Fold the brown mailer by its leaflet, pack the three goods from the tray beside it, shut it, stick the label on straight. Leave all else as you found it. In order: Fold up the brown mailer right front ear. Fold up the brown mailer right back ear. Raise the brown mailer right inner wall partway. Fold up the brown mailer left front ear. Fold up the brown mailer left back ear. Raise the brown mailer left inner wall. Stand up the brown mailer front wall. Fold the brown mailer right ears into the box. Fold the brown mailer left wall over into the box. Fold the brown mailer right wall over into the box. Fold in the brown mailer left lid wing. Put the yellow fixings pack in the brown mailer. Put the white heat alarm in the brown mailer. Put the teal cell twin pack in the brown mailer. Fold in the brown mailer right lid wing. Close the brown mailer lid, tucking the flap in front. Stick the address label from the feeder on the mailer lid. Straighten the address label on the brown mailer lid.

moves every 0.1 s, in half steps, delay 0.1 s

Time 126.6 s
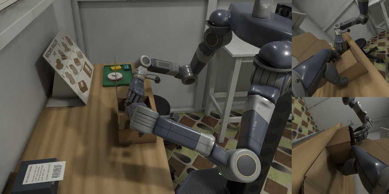C532 R482665492453581465527476407001t511539623i522555622m504554620r487553617l472582609e558657565 L494646440489593535512536408070t514495624i521411625m504410625r488410622l472409609e568637380

L500510514
Lt501500500
Li500501500
Lt501499500
L500504500498500500500i500507500m500507500r500507500l500507501
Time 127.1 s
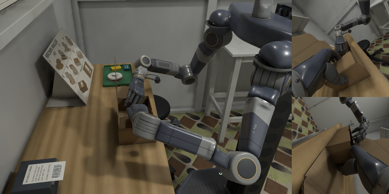C532 R482665492453581465527476407001t511539623i522555622m504554620r487553617l472582609e558657565 L494649443486590540512542410072t515497624i521410625m504410625r488410622l472409609e570641382

L500508500492498503500i500513500m500512500r500512500l500512501
L498510500485496506500m500499500r500512500l500512500
L498512500483496506500t500497500i500501500m499500500r500504500l500502499
L498512498483496508500t500491500i500499500m500499500
L499512496487496510500t500491500i500501500m500504500r500499500l500498500
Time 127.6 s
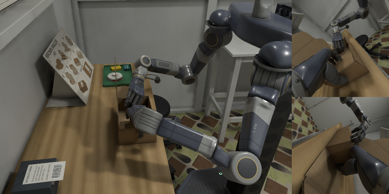C532 R482665492453581465527476407001t511539623i522555622m504554620r487553617l472582609e558657565 L493652443481594530512532406063t515495624i521419625m504414625r488422622l472420609e570641382

L498512498489496511500t500492500i500503500m500504500r500502500l500501500
L496512497489498511500t499494500i500506500m500505500r500504500l500504500
L496512497490498511500t500495500i500507500m500504500r500504500l500504500e509500495
L499512496492496511500t500495500m500504500r500504500l500504500
L499510494494496513500t500494499i499506499m500504499r500504500l500504500
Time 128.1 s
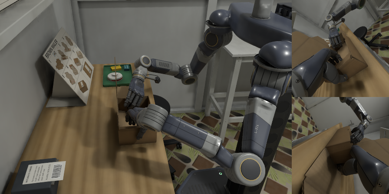C532 R482665492453581465527476407001t511539623i522555622m504554620r487553617l472582609e558657565 L492655441471594519512523404050t516486624i521422626m504421625r488425622l472423609e572641381

L497510494496496514500t500494499i499505499m500504499r500504500l500504500
L497510494496496514500i499506500m500504500r500503500
L497510494496498516500i500507499r500502500l501502500
L497512492496496514500t500497500i500508499m500502500r500502500l501502500
L497510492496496512500t500495500i500506499m500502500r500503500l500503500
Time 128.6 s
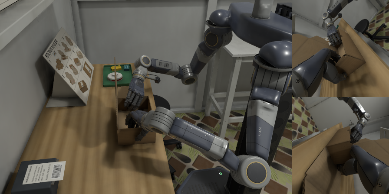C532 R482665492453581465527476407001t511539623i522555622m504554620r487553617l472582609e558657565 L491657440459590515512522403040t516481623i521425625m504426625r488429622l472427609e578645382

L497506492499498510500m500502500
L499504494499500506500t500496500i500505500m500503500r500503500l500503500
Lt500497500i500506500
Lt500496499i500507499m500503499r500503500l500503500
Lt500494499i499508499m500504499r500503500
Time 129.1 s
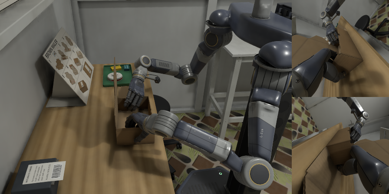C532 R482665492453581465527476407001t511539623i522555622m504554620r487553617l472582609e558657565 L490659438453587513512521403031t516475624i522429625m504430625r488433622l472431609e581648383

R500500500500500500500 L500500500t500493499i499508499l500502500
Lt500492499i499508499m500503500r500502499l500502500
Lt501490498i500508499m500504500r500503499l500502500
Lt501489497i500508498l500502500
Lt502487497i500509498m500505499r500502500l500503500
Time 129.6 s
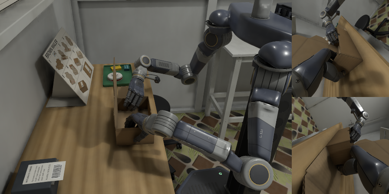C532 R482664492453581465527476407001t511538624i522555622m504554620r487553617l472582609e558657565 L490659438453587512513521403025t515473623i521433626m504433625r488436621l472435609e581648383

Lt502486497i500510498
Lt502485496m500505499
Lt502483495i499511497r500503499l501501500
Lt502481495i499512497m500506499l501501500
Lt503480494m501506498
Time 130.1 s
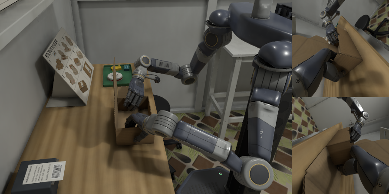C532 R482664492453581465527476407001t511538624i522555622m504554620r487553617l472582609e558657565 L490659438453587512512521403022t515472623i521434626m504435625r488437622l472438609e581648383

Lt503480494i499512497l500501500
Lt503479493i499512496m501506497r500503499
hold
Lt504477492i499513495m500507497
hold
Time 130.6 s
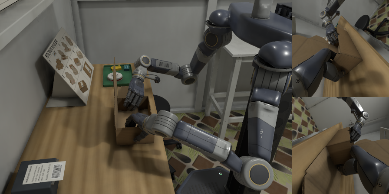C532 R482664492453581465527476407001t511538624i522555622m504554620r487553617l472582609e558657565 L490659438453587512512520403020t515471623i521435626m504436625r487437621l473439609e581648383

R504504501 L500502498501500504500t504476491i500514495r501503499
R502510498500498498500 L497510494502498512500
R503512496 L493516491502502512500t504475491i500515495m500508497r500504499
Rr501497499 L487522492501516506500m500509497l500502500
L485526494502520502500
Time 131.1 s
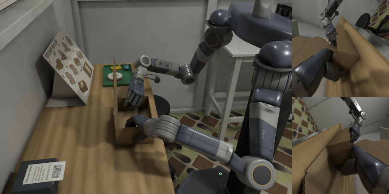C532 R482665492453581465527476407001t510538623i522555622m504554620r487553617l472582609e558657565 L489660437447584515508522403014t515466622i522437625m504437625r487437622l472437609e584650385

L488530498t505482494m500508497r501506498l501505499
L492534503500504498500t503482494i499512496m500505498r501503499l501503499
L491540505
L493542505
L493544505
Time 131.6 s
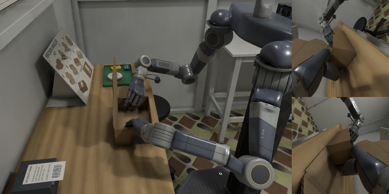C532 R482664492453581465527476407001t510538624i522555622m504554620r488552617l472582609e558657565 L488663436447582519500523403004t513461620i521443623m504441623r488439621l472437609e582649385

L493548505499500496500
Ll501503499
hold
hold
L491550507
L491554507l501502500
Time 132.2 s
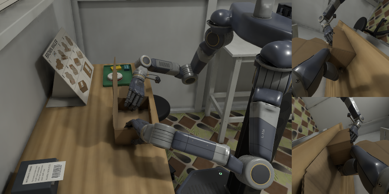C532 R482665492453581465527476407001t510538624i522555622m504554620r487552617l472582609e558657565 L488663436448583519502523403004t511460620i521443623m504441623r488439621l471436609e582649385

L491556507
Lt506484494
hold
hold
R506490501502504500500t502504499i500498499m500499499r500499500 L491548507496504501500
R514470502502508502500t500501500i500499500m500499500r500499500 L491544507494504501500
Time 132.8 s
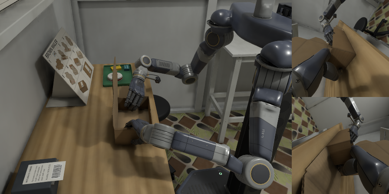C532 R482664492453581465527476407002t510538624i522555622m504554620r487552617l472582609e558657565 L488664436449584519502524403004t511460620i521443623m504441623r488439621l471435609e582649385

R516456502499510506500t499499500i500502500m500502500r500502500l500501500 L491538505492502503500
R515452506499512504500t499498499i500504500m500503500r500503500l500503500 L493534507
R515452508500512500500t499497499i500505500m500504500r500504500 L493532507
R513452508501512492500t501489500i500510502m500510502r499511502l500508499
R511454510505514480500t503481501i500521504m500519504r499516503l499512497 L493534505496500501500
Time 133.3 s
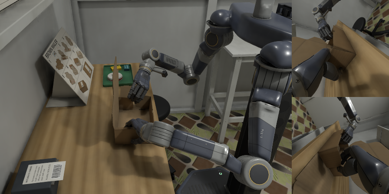C532 R487653494447580471518477404008t510535623i522558621m504557620r487555618l472585609e561658565 L488663436449584518501521402004t511460620i521442624m504440624r488439621l472436609e581649385

R509456509504516472500t503475501i500527504m500524505r500526503l499515494e450462530
R506462513504518470500t503479500i499523501m500519503r499520502
R504470519502520470500i499511500m500514501r501517501l501507496
R501480524499524474500t501494500m500508500r501509500l501503498
R498490532499528480500l501501499
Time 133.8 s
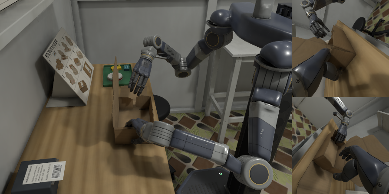C532 R491642497464591481497479402065t514507624i521589625m504585625r486584622l471600605e549649572 L488663436449584518501521402004t511460620i521442624m504440624r488438621l472436609e581649385

R495496538498530482500l500499500
R493500539496530481500r500501500l500499501
R493502539496530481500l499499501
R493502539498530482500l499498501
R493500539498530482500l500496502
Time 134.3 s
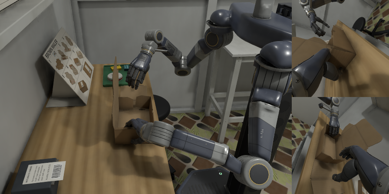C532 R491640508478597487466480408070t514504625i521589626m504589625r488590621l472597606e551649574 L488663436449584518501521402004t511460620i521442624m504440624r488438621l472436609e581649385

R493500539499530480500l500495502
R493502539497530479500e506492515
R493502539496530481500
R494502542498530482500
R493500541498530482500
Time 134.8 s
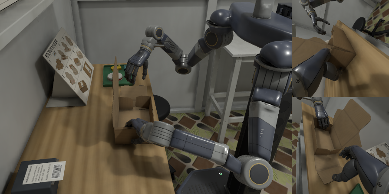C532 R491640519492599489438487423070t514504625i521589626m504589625r488590621l472591608e552647577 L488663436449584518501521402004t511460620i521442624m504440624r488439621l472436609e581649385

R493502539498532482500
R493504537498530482500
R495508536496530483500
R498514530496532487500
R499520522495534491500
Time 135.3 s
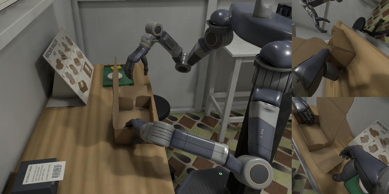C532 R490640530506599487416498445070t514504625i521589626m504589625r488590621l472591609e553646579 L488663436449584518501521402004t511460620i521442624m504440624r488439621l472436609e581649385

R500522516493534495500
R500524514492534497500e534526486
R502528514492534497500
R503534510494530497500
R502544502494526497500
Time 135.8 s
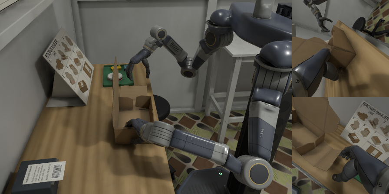C532 R491646535505597478403499476070t514504625i521589626m504589625r488590621l472591609e562653575 L488663436449584518501521402004t511460620i521442624m504440624r488439621l472436609e581649385

R499556494492522499500
R498560482492514499500
R499544466486506498500
R500524456478502499500
R501516450476500499500
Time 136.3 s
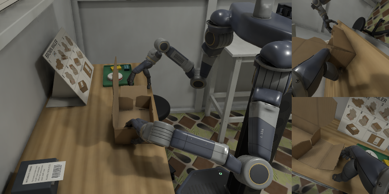C532 R492659530502595468400500493070t514504625i521589626m504589625r488590621l472591609e573663561 L488663436449584518501521402004t511460620i521442624m504440624r488438621l472436609e581649385

R498512451478498497500
R497490463488490498500e490496513
R497466479500482502500e465480548
R496464485507474505500
R496472487509468507500i502500500
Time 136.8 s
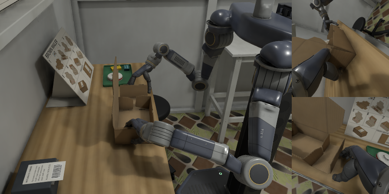C532 R493657520505589455401499487070t514504625i520589625m504589625r488590621l472591609e572663560 L488663436449584517501521402004t511460620i521442624m504440624r488439621l472436609e581649385

R495480489509466509500
R495484489509466511500i503499500
R495486489508468513500
R495488489506468515500
R495490489504466517500i502499500
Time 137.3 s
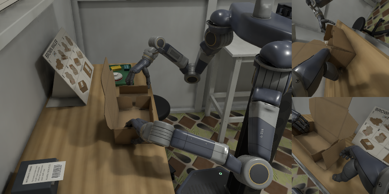C532 R492651518507594466410492458070t514504625i521590625m504589625r488590621l472591609e564657569 L488663436449584517501521402004t511460620i521442624m504440624r488438621l472436609e581649385

R493492489504468517500
R493496489504470517500
R493496489500470518500
R494496487498470518500e499496506
R494498487498470518500i501501500e497494508
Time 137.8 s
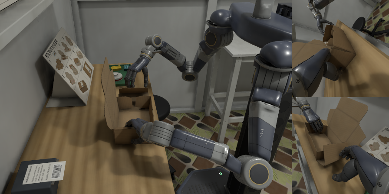C532 R491648515501595469429479433069t514504625i522588625m504589625r488590621l472591609e561655571 L488663436449584517501521402004t511460620i521442624m504440624r488438621l472436609e581649385

R494500487497470520500
R494500485495470520500i501502500
R492500483492470517500i500502500
R492500481488472515500
R491502479488472515500i500502500
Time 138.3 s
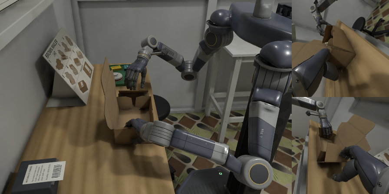C532 R490647511493593465453466418069t514504625i522588625m504589625r488590621l472591609e560655571 L488663436449584517501521402004t511460620i521442624m504440624r488438621l472436609e581649385

R491502475486472514500
R492502471484472514500i500502500
R490502466484472512500
R489504460489472511500
R490504454495474509500
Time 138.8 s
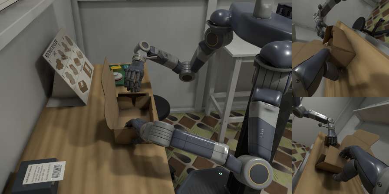C532 R489646504492586450482450416070t514504625i522590625m504589625r488590621l472591609e556654569 L488663436449584517501521402004t511460620i521442624m504440624r488438621l472436609e581649385

R494506451503480508500
R496510453511486508500i500499500
R498514457517490506500t501501500e467480502
R501514462520496505500
R501510478514498504500i499498500
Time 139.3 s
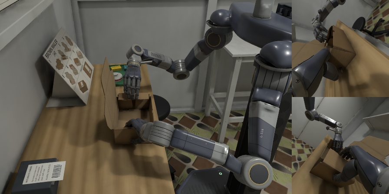C532 R488648490495588452505452412072t515503624i521591625m504589625r488590621l472591609e546650567 L488663436449584517501521402004t511460620i521442624m504440624r488438621l472436609e581649385

R499504494504500501500
Rt501503500
R496504499i500498500
R496504499500500500500t501501500i500494500m500496500r500495500l500495501
R500508500506504503500i500487500m500499500r500488500l500487501
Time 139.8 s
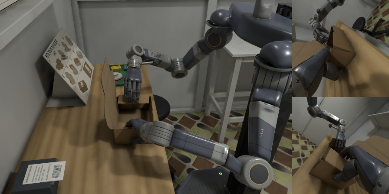C532 R488649488494590457506458410072t515503624i521590625m504589625r488590621l472591609e544649567 L488663436449584517501521402004t511460620i521442624m504440624r488438621l472436609e581649385

R502514502513506508500i500487500r500488500l500487500
R498514502515506508500i500492500m500502500r500488500l500490499
R496514501515504508500t501516500i500498500m500496500r500501500l500504500
R494516503513504510500t501525499i500496500m500494500
R492514503509504511500t501517500i500498500m500495500
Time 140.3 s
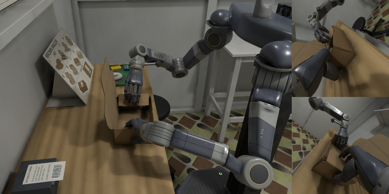C532 R488651488487593466504467406067t515502624i521580625m504589625r488575622l472576609e544649568 L488663436449584517501521402004t511460620i521442624m504440624r488438621l472436609e581649385

R494514503508504513500t499510499i500491499m500494499r500497500l501496500
R494516501508502513500i500491499m500495500
R492516501506502513500t498508499i500489499m500494500r500494500l500493500
R490516503504504513500t499508499i500491499m500495500r500495500l500495500
R491514505502504512500t499511499i500492499m500495500r500495500l500495500
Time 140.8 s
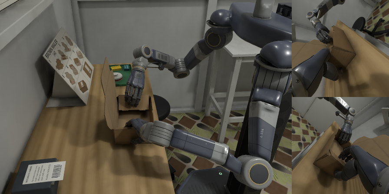C532 R487654490474594476505477403045t516517624i521575625m504578625r488576622l473577610e547650568 L488663436449584517501521402004t511460620i521442624m504440624r488438621l472436609e581649385

R491512505500502514500t500512498i500493499m500496499r500496500l500496500
R491514505500502514500t500512498i500493499m500496499r500496500l500496500
R491514505500504514500t500512498i499492499m500496500r500496500
R489514505500504514500t500512498i499492499m500496500l500497500e524512499
R489514505500502512500t500512498i499492498m500496500r500497500l500497500
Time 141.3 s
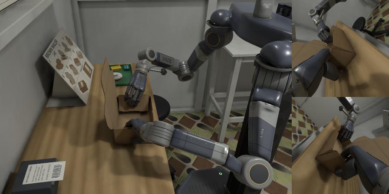C532 R486657492461589479504479402029t516525623i521567624m504571624r488569622l472571610e553654567 L488663436449584517501521402004t511460620i521442624m504440624r488438621l472436609e581649385

Rt500513498i500490498m500496500r500497500l500497500
Ri500488497m500496499r500497500l500497500
Rt500513497i500487497m500496499r500497500l500497500
Rt500515496i499486496m500496499r500497500l500497500
Rt501517495i499485496m500496499
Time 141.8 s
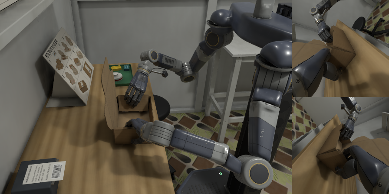C532 R485657492456587479505479402021t515529623i521566625m504566624r488564622l472566610e556655567 L488664436449584517501521402004t511460620i521442624m504440624r488438621l472436609e581649385

Rt501518495i499485496
Rt501520494i499484495m500496499r500498500l500499500
Rt502521493
hold
R492508497t502522493i499483494m500496499r500495498
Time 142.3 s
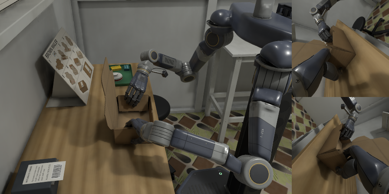C532 R485657493456587480505479402018t515530623i521564625m504563624r487562622l472564610e556655567 L488664436449584517502520402004t511460620i521442624m504440624r488438621l472436609e581649385

R492508497498500500500
R490510497498500502500t502523492
R488516502497502508500
R483524508496500512500 Ll501503499
R479532505497488508500t503520493m500496498r501495498
